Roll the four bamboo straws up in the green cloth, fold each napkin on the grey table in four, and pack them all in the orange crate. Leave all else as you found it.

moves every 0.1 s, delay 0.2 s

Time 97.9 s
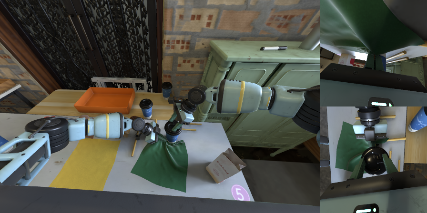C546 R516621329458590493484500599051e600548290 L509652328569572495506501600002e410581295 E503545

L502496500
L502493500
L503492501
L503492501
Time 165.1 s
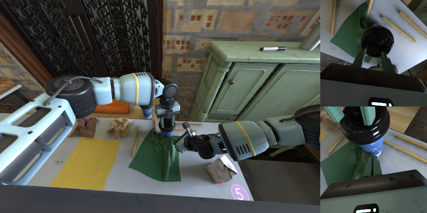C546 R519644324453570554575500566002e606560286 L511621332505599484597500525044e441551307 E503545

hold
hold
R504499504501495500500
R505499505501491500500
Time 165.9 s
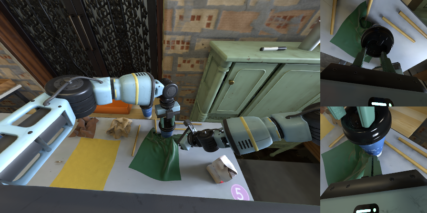C546 R520644325443570543561500579002e608556286 L511621332505599484597500526044e441551307 E503545

hold
hold
R504498503
R504498503500500500500
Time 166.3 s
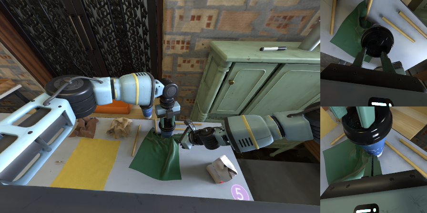C546 R520644325441570541557500582002e608555285 L511621332505599484597499526044e441551307 E503545

R505499505500496500500
R506499507501492500500
R506498507501490500500
R506498507501491500500
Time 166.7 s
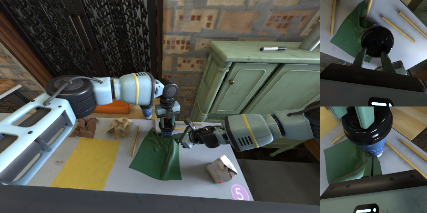C546 R521644326439570537553501585002e608554286 L511621332505599484597499526044e441551307 E503545

R506498506501495500500
hold
hold
hold
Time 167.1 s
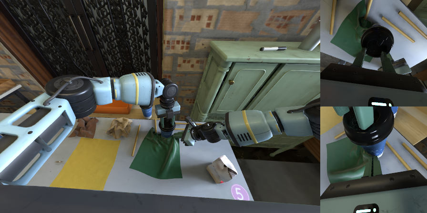C546 R521644327435570530543501590002e607552286 L511621332505599484597499526044e441551307 E503545

R503497502501508500500
R501495499501515500500
R501495497501519500500e504503498
R501495497501518500500e502504499
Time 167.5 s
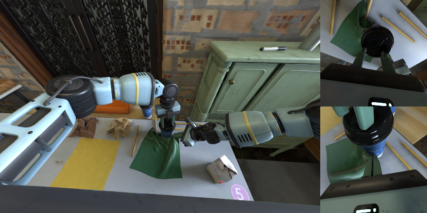C546 R521644326437570534549501587002e608553286 L511621332505599484597499526044e441551307 E503545

R501495499501512500500e503504498
hold
hold
hold
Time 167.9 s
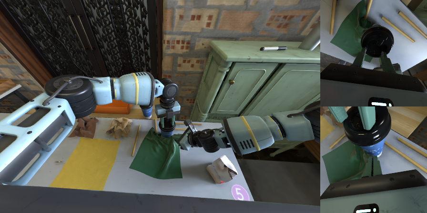C546 R520643324445570546565500576002e608554286 L511620332505599484597499526044e441551307 E503545

R501497500500507500500
R499496498500514500500
R497495497501517500500
R497495496501516500500
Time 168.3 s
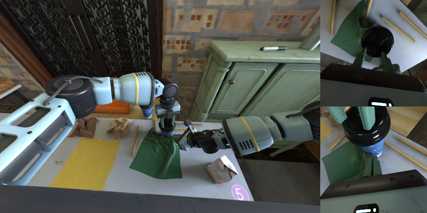C546 R520643324448570549569501572002e607555286 L511620332505599484597499526044e441551307 E503545

R497495496501516501500
R497495496501515501500
R498496497501510500500e493505503
hold
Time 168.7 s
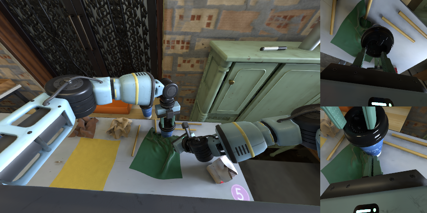C546 R518642322461570560584501554002e605560287 L511620332505599484597499525044e441551307 E503545

R501497500
hold
R500497500501501501500
R496497498501503501500
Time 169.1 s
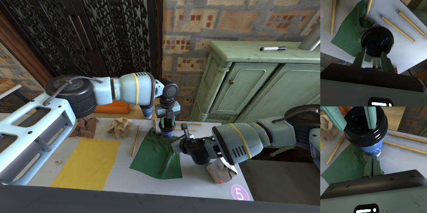C546 R517641322465570562587500549002e602562288 L511621332505599484597499525044e441551307 E503545

R491498497501505500500
R487498496501506500500
R487498495500506500500
R492498496
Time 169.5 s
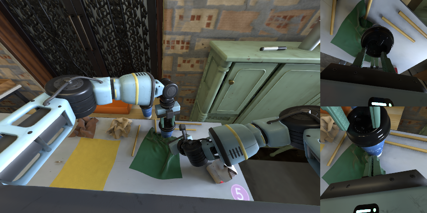C546 R515641321468570564589500545002e600564289 L511621332505599484597500525044e441551307 E503545

R496497498
hold
hold
R503497501501497501500
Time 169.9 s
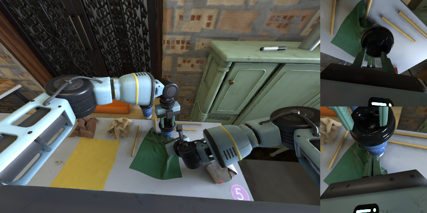C546 R513641321471570565591499541002e596566290 L511621332505599484597500525044e441551307 E503545

R508497502501495501500e513491497
R511497503500494501500
R511498504500494501500
R507498503
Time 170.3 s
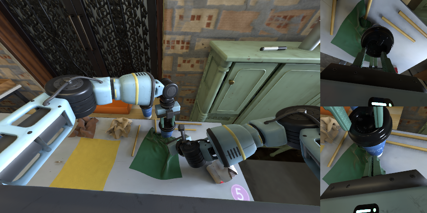C546 R515641321468570564589500545002e598564289 L511620332505599484597500525044e441551307 E503545

R504497501
hold
R501497500
R502497500501499500500
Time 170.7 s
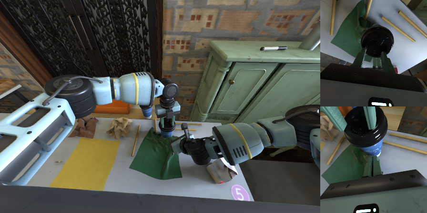C546 R517641322465570562587500549002e603562288 L511620332505599484597499525044e441551307 E503545

R503496502501494500500
R505496504501488500500
R507495505500485500500
R507494505500485500500e512482495
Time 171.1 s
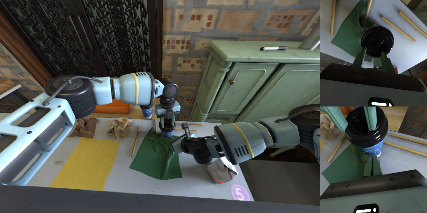C546 R518640322461570560584500555002e604561287 L511620332505599484597499525044e441551307 E503545

R508495505501485500500e509483496
R508495505501486500500e508485496
R507496504501491500500e505489497
Re503496498
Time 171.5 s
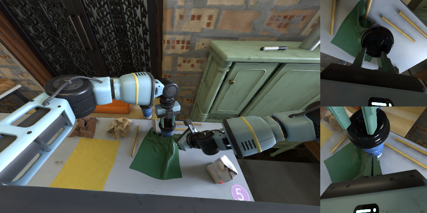C546 R520639323448570549569500573002e608554285 L511620332505599484597499525044e441551307 E503545

hold
hold
hold
R502496500500508500500
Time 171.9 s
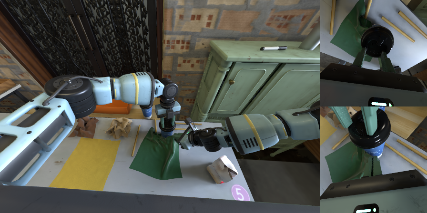C546 R520639324445570546564500577002e609552285 L511620331505599484597499525044e441551307 E503545

R500495498500514500500
R498495497501517500500
R498496496501517500500
R498496496501517500500e490511504
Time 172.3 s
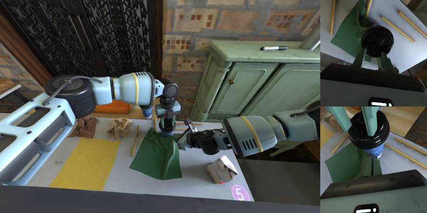C546 R519638323451570552573501568002e608553285 L511620331505599484597499525044e441551307 E503545

R497495496501515500500
R499496497501510500500
hold
hold
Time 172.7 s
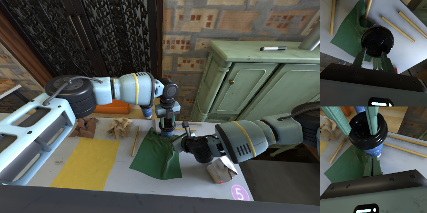C546 R518638322463570561585500552002e604559287 L511620332505599484597499525044e441551307 E503545

hold
R495496498500503500500
R489495495500505500500
R486494494500506500500
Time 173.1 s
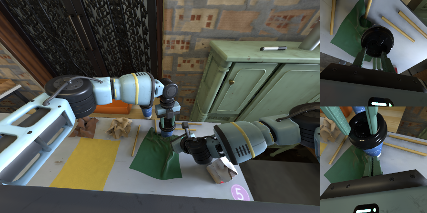C546 R517638322465570562587500549002e603560287 L511620332505599484597499525044e441551307 E503545

R486494494501506500500
R490495495
hold
hold
